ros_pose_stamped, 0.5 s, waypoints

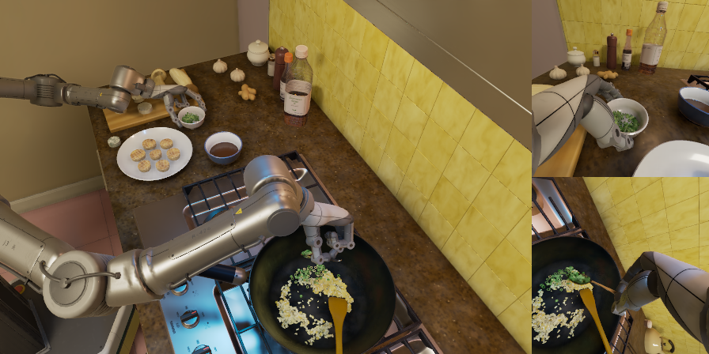R 630 -766 1123, -12 -49 -86, 99 -12 -8, 0, tips 18 40 122, 20 56 124, 7 48 73, -11 45 64. L 714 -30 942, 16 -63 -76, -99 -10 -12, 76, tips 11 -5 134, 26 -100 135, 6 -94 135, -11 -47 60. Camera 285 -993 1814, 40 52 -76, 79 -61 1
right_pose: {position: {x: 0.6295, y: -0.7660, z: 1.1231}, orientation: {x: 0.715, y: 0.648, z: -0.219, w: 0.145}}
right_gripper: {position: 0.0000}
right_thumb: {thumb_x: 0.0179, thumb_y: 0.0398, thumb_z: 0.1223}
right_index: {index_x: 0.0196, index_y: 0.0556, index_z: 0.1242}
right_middle: {middle_x: 0.0073, middle_y: 0.0478, middle_z: 0.0727}
right_ring: {ring_x: -0.0107, ring_y: 0.0447, ring_z: 0.0645}
left_pose: {position: {x: 0.7142, y: -0.0303, z: 0.9417}, orientation: {x: 0.682, y: -0.643, z: 0.294, w: 0.186}}
left_gripper: {position: 0.0756}
left_thumb: {thumb_x: 0.0111, thumb_y: -0.0051, thumb_z: 0.1340}
left_index: {index_x: 0.0260, index_y: -0.1000, index_z: 0.1355}
left_middle: {middle_x: 0.0065, middle_y: -0.0938, middle_z: 0.1352}
left_ring: {ring_x: -0.0108, ring_y: -0.0466, ring_z: 0.0603}

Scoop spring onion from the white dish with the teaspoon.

right_pose: {position: {x: 0.6348, y: -0.7416, z: 1.1396}, orientation: {x: 0.678, y: 0.613, z: -0.335, w: 0.229}}
right_gripper: {position: 0.0004}
right_thumb: {thumb_x: 0.0179, thumb_y: 0.0450, thumb_z: 0.1204}
right_index: {index_x: 0.0205, index_y: 0.0496, index_z: 0.1212}
right_middle: {middle_x: 0.0070, middle_y: 0.0475, middle_z: 0.0735}
right_ring: {ring_x: -0.0107, ring_y: 0.0448, ring_z: 0.0654}
left_pose: {position: {x: 0.7143, y: -0.0305, z: 0.9420}, orientation: {x: 0.682, y: -0.643, z: 0.294, w: 0.186}}
left_gripper: {position: 0.0612}
left_thumb: {thumb_x: 0.0111, thumb_y: -0.0202, thumb_z: 0.1340}
left_index: {index_x: 0.0254, index_y: -0.0937, index_z: 0.1362}
left_middle: {middle_x: 0.0058, middle_y: -0.0858, middle_z: 0.1343}
left_ring: {ring_x: -0.0107, ring_y: -0.0459, ring_z: 0.0606}
